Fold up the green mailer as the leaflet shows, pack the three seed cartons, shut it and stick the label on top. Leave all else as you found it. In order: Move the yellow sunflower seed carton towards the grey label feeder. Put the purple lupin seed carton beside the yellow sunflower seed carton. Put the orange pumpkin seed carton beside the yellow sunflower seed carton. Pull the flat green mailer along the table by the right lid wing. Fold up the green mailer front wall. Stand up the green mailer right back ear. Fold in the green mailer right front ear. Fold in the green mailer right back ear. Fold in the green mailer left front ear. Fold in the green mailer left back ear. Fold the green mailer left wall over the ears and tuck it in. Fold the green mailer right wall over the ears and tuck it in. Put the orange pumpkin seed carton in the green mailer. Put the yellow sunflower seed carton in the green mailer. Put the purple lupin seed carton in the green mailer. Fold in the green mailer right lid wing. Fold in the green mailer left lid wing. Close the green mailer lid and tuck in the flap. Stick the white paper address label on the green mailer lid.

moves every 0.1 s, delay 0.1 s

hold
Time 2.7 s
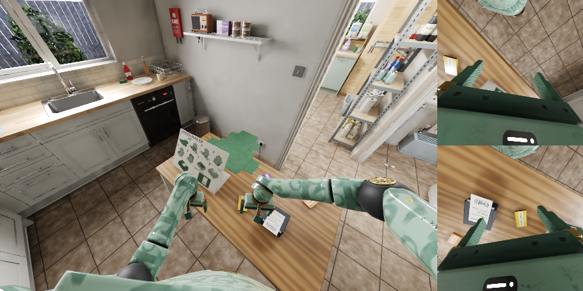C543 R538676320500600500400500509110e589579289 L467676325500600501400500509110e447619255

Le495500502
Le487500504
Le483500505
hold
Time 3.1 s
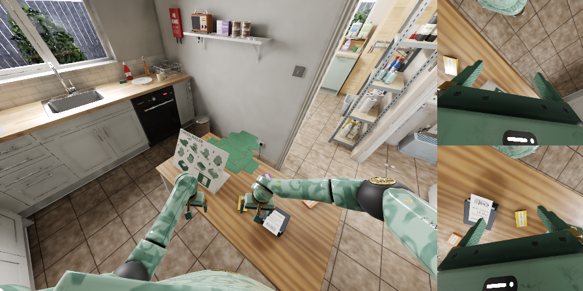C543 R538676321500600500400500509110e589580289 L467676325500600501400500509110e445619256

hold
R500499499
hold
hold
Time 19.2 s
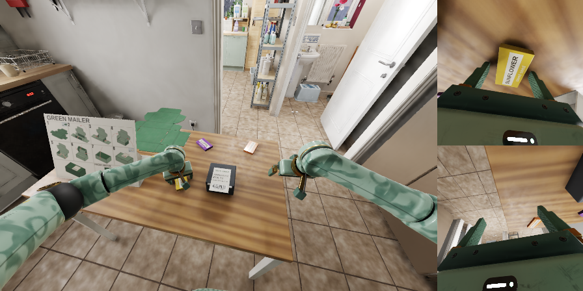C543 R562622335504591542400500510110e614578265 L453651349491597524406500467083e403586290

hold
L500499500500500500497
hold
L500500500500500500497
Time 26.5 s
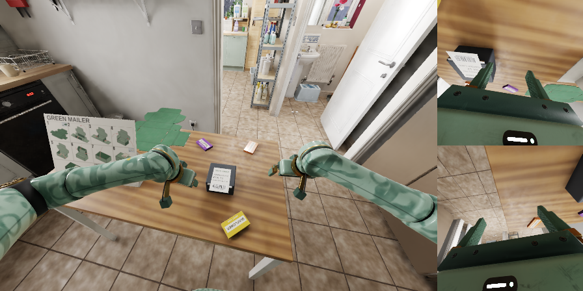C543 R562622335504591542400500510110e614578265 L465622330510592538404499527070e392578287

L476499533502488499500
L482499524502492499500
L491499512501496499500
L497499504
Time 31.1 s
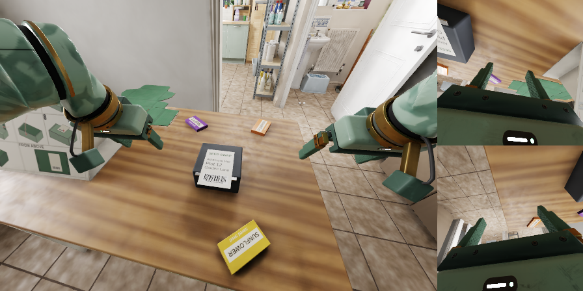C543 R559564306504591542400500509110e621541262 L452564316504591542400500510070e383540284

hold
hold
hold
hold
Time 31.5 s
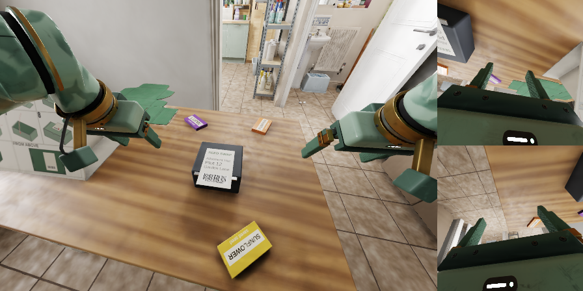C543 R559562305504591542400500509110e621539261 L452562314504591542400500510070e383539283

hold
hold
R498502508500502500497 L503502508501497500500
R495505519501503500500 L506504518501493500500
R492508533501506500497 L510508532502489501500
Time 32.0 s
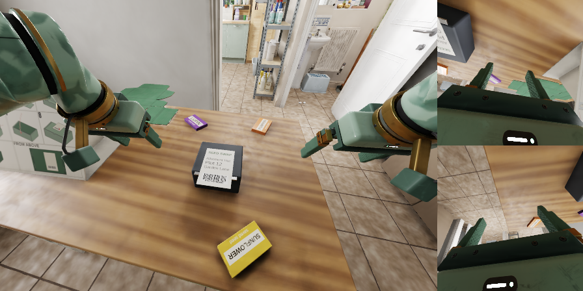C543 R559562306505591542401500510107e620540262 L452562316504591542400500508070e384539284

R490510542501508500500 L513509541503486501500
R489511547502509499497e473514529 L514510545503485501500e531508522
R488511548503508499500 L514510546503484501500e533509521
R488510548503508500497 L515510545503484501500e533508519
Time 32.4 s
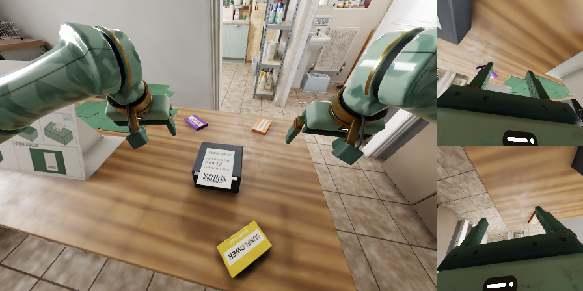C543 R555566322510590542402501521101e611543272 L457566332494590544401499489070e394540292

R488510548503509500500 L515509545504484500500e536507518
R489511548502509499497 L515511546504484500500e537509516
R488510548502509499500 L514511546504485501500e540509515
R488509547503509500497 L515509545504485501500e544508513
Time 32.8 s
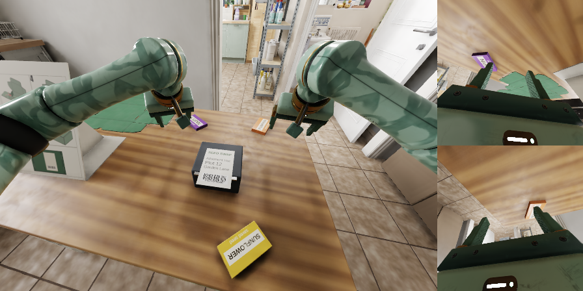C543 R550571343516589543406501533095e598549282 L463571351483588544406499466070e409543300

R489510547503508500500 L515509544504485501500
R489510547503508499497 L515509544504484500500
R489509545503508499500 L514510542503485500500
R490507537503507499497 L512508534503488501500
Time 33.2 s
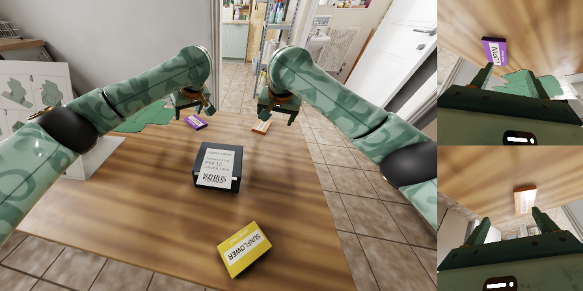C543 R545575363522588542410501545089e580552290 L469575370472586542416499446070e429545304

R494504525503505500500 L508504523503492501500
R497500513503502500497 L504500512
hold
R500499500501500500497
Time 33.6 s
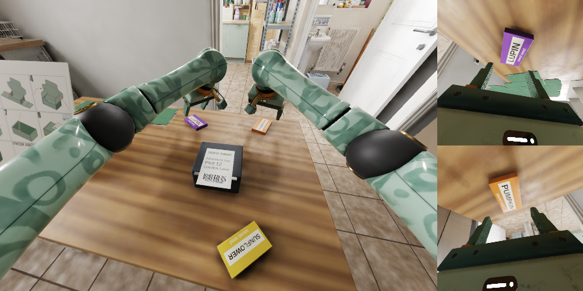C543 R542578374525587542414500551083e567549293 L473578381465585540424499435070e446543304

hold
R500500499500500500497
hold
R500499500500500500497
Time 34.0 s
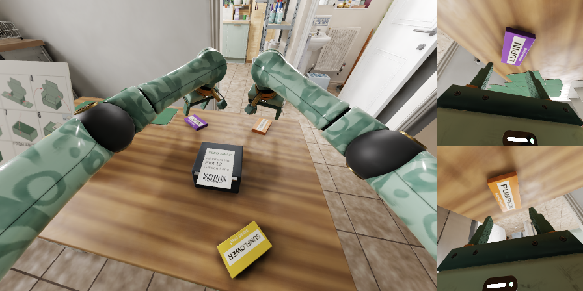C543 R542578374526587543414500551077e567549293 L473577381466585541424500435070e445543304

hold
R500504500500500500497 L500505498500500500497
R500515500500499500500 L500515497
R500523500500499500497 L500522497500500500497
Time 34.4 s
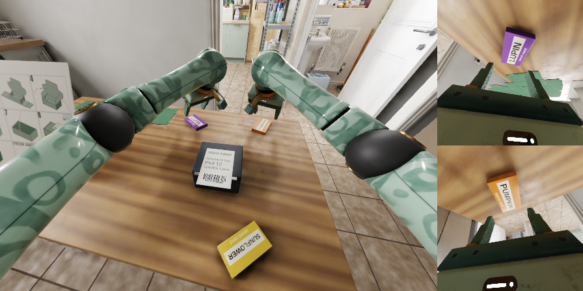C543 R542579375526587543414500551071e567550293 L473578381466585541424500435067e445544305

R500523500 L500522498
R500519499500500500497 L500518498
R500514499 L500515498
R500510499 L499509499
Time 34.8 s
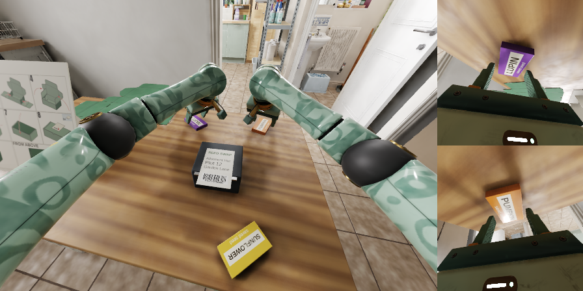C543 R542588375525587543414500551065e568555292 L473587380465585541424500435064e444549304

L500504499
R500500499 L500500499
hold
R500499499500500500497 L500499500500500500497
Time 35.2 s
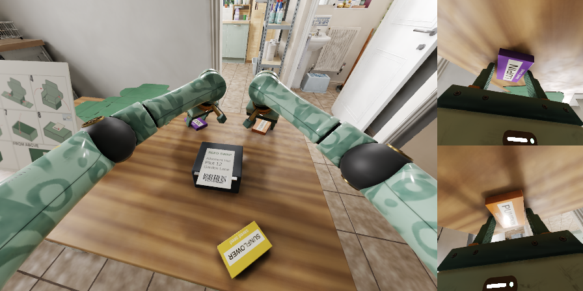C543 R542591375525587543414500551065e568556292 L473590380466585541424500435064e443551304

hold
R500499499501500500497 L500499499
L500499499500500500497
R500499500500500500497
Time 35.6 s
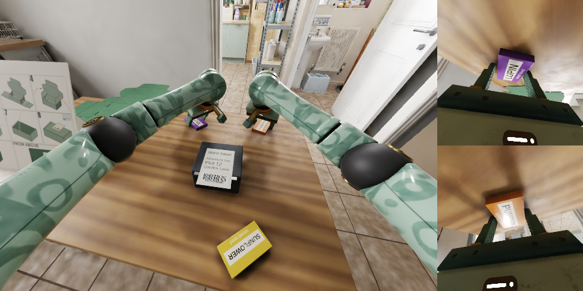C543 R542591375525587543414500551059e568556292 L473590380466585541424500435061e443551304

R500499500 L500499499500500500497
R499499499500500500497
L500499499501500500497
R500499499500500500497
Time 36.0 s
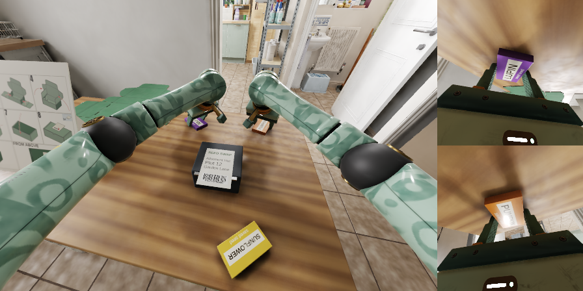C543 R542591375525587543414500551054e568556292 L473590380465585541424500435055e443551304

L500499500500500500497
hold
hold
R500499500500500500497
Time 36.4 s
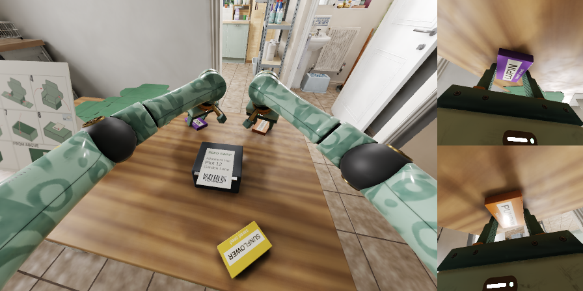C543 R542591375525587543414500551054e568556292 L473590380465585541424500435054e444551304

hold
R500499499
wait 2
L499498499
hold
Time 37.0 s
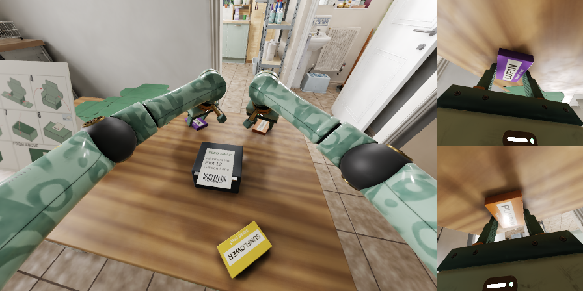C543 R542591375525587543414500551054e568556292 L473590380465585541424500435054e443551304

hold
hold
R500487499500498500500 L500488499500504500500
R500474499499496500500 L500475498499507499500
R502462494499494501500 L498464495498511499500
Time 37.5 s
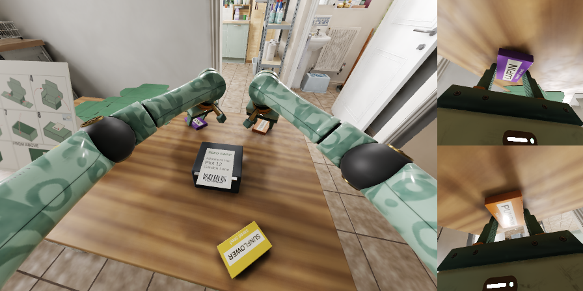C543 R542587375524587543413500549054e568554292 L473587380467585542421500438054e441549304

R503461485499492501500e519485498 L496462489498513499500
R508470470499491501500e534494493 L491470475498515499500e459492499
R512483456498492500500e544503487 L486482460498515500500e447498496
R514491449498492500500 L483490453497515500500
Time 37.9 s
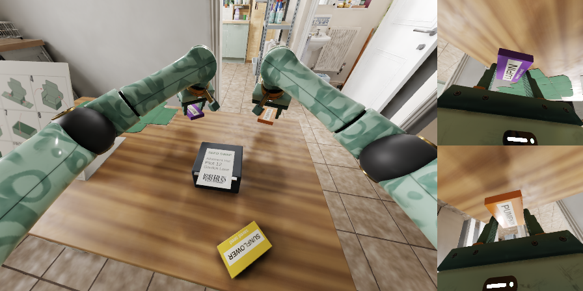C543 R544574366518588544408500539054e581552290 L470574373477586545411500455054e425546304

R514492446498492501500 L482492450497515500500
R514492446497492501500 L482492450497515499500
R514492446497492500500 L482492450496515499500
R514492446497492500500 L482493449496515500500
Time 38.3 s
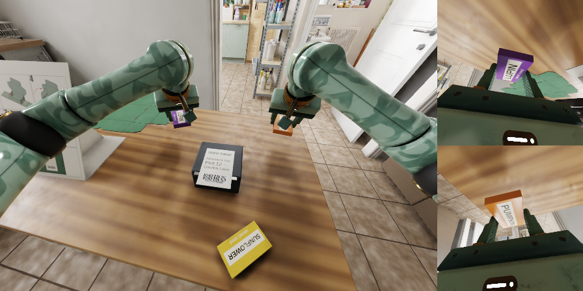C543 R549571347513588545404500529054e596552283 L464571355486587547404499473054e409545300

R514492446497492501500 L483492449496515500500e462496480
R515493445497492501500 L482493449496515499500e464498478
R514492447497492501500 L483493451496514499500e468497478
R512494455497493500500 L486494459497512500500
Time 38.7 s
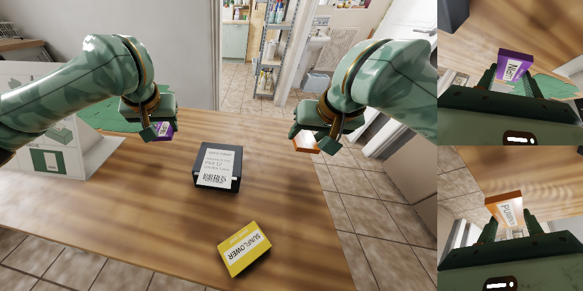C543 R555568325507589544401500517054e612547272 L457568334497589545400499495054e393544292

R509495466497495500500 L490496469498509500500
R505498481 L494498483498505500500
R501499493499499500500
L500500499
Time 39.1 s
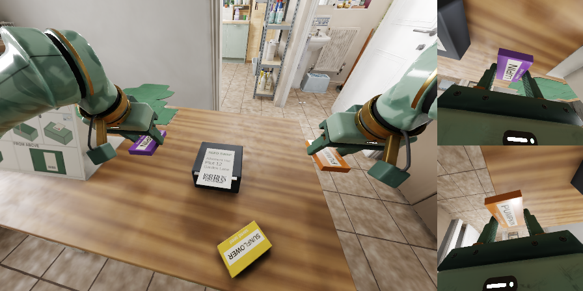C543 R559566311504590542400500509054e620544263 L452566321504590543400500509054e384543285

hold
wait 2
R500499499
hold
R500499498
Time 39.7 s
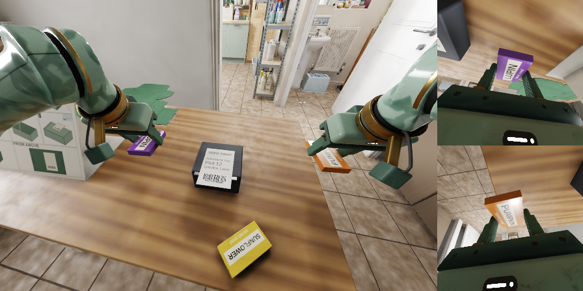C543 R559566311504591542400500509054e620544263 L452566321504590542400500509054e384542285

hold
R500499499
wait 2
R500500500
Re499504500 L500500500e500500498
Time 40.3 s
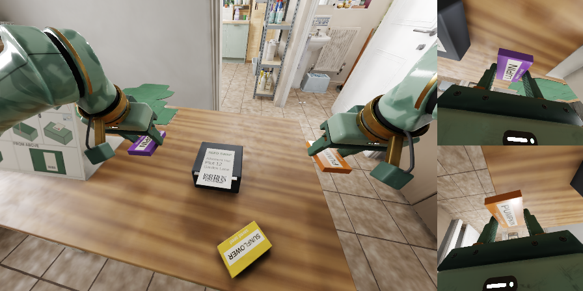C543 R559566311504591542400500509054e620544263 L452566321504590542400500509054e384542285

Re498503498 Le500499497
Re499500496 Le500499496
R500500499e499499495 L500500499e500499495
R500501499e499499495 Le500498494
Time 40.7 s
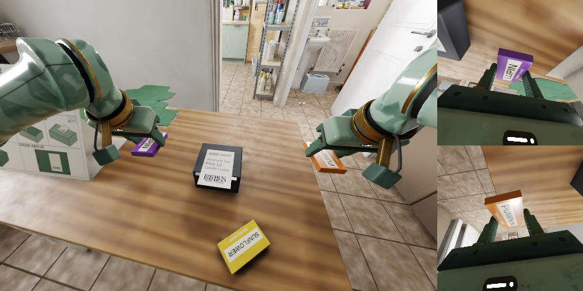C543 R560569313504591542400500509054e619547264 L452569323504590542400500509054e384545286

Re498498494 Le500497493
Re498498493 Le500497492
Re497497492 L499500499e500497491
Re497497491 Le500497491
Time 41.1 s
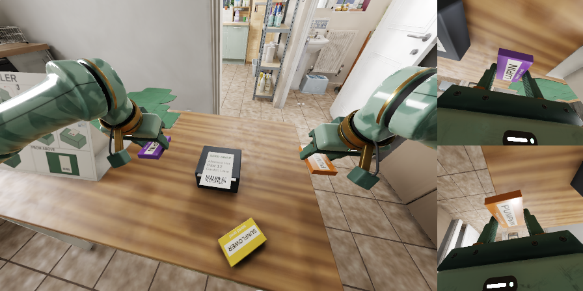C543 R560575316504591542400500509054e619553265 L453575327504590542400500509054e385550286

Re497496490 Le501496490
Re496496489 Le501494489
R500500499e496495488 L500500499e501493488
Re496495488 Le502494489
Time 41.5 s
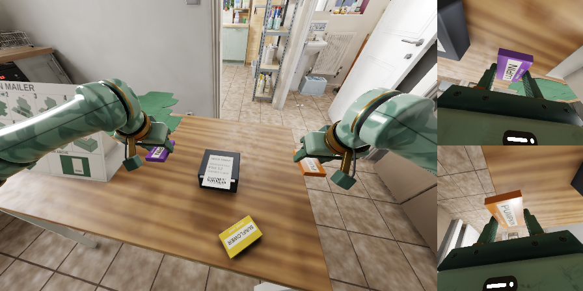C543 R560584321504591542400500509054e618560266 L453584332504590542400500509054e385557287

Re496494489 Le502493489
Re496493489 Le502492489
Re496493489 Le502492489
Re496492489 Le502492489
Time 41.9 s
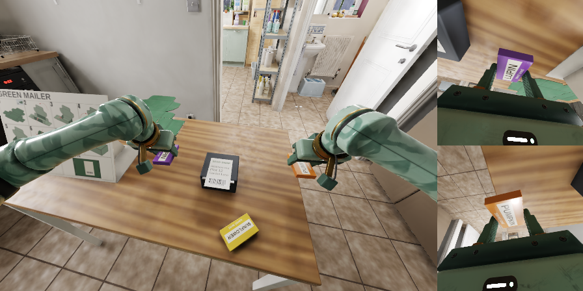C543 R561594326504591542400500509054e617567266 L454594337504591542400500509054e387563288

Re496492489 Le502491489
Re495491489 Le502490489
R500499499e495490489 Le502490489
Re495490489 Le502490489
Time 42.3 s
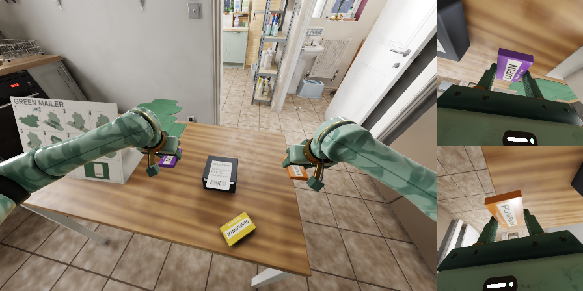C543 R561603331504591542400500509054e615572266 L454603341504591542400500509054e388569288

Re495490489 Le502489490
Re495489490 L499499499e503488490
R500499499e495488491 Le503489490
Re495488491 Le503488491
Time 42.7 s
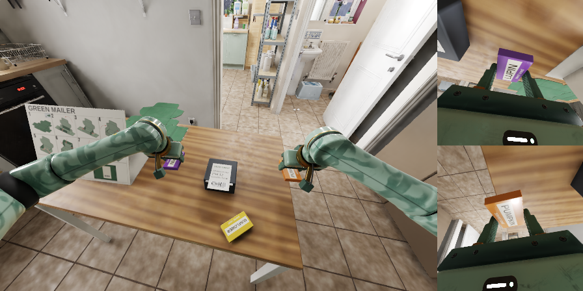C543 R562612335504591542400500509054e614577266 L454612346504591542400500509054e390573288

Re495488491 L500499499e503488491
R500499499e495488492 Le503488492
Re496489493 Le503490493
Re497492495 Le503492495
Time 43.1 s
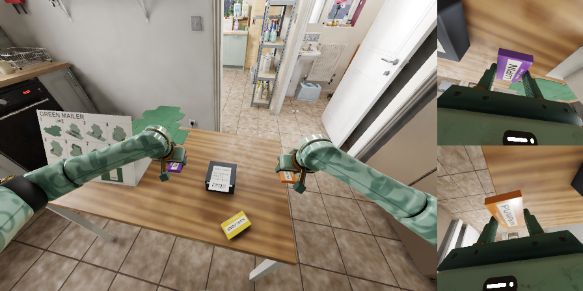C543 R562621339504591542400500509054e612581266 L455621349504590542400500509054e391577288

R500499499e498494496 Le502493496
R500498499e498494497 L500498499e501494497
Re498495498 Le501495498
hold
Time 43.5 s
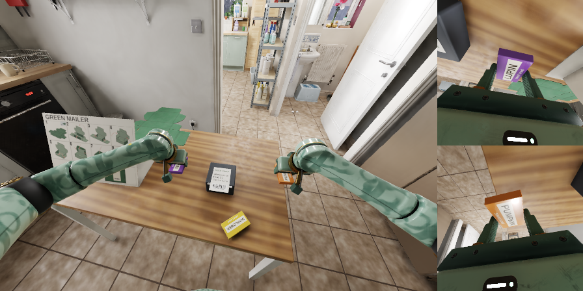C543 R562625341504591542400500509054e611582266 L455625351504590542400500509054e392578288

hold
hold
hold
hold
hold
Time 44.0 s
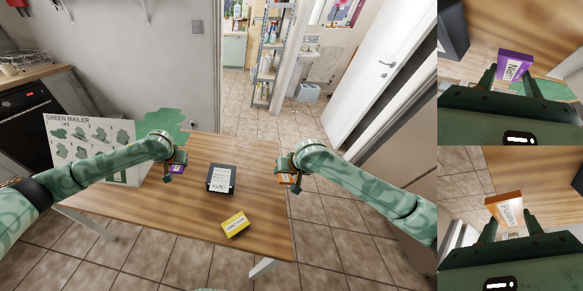C543 R562625341504591542400500509054e611582266 L455625351504590542400500509054e392578288

hold
R496502491501496500500 L500500491500504500500
R491506480501491500500 L500501482501509500500
R485510469502486500500 L500502471501514499500
R482513463503482500500 L500503465501518498500
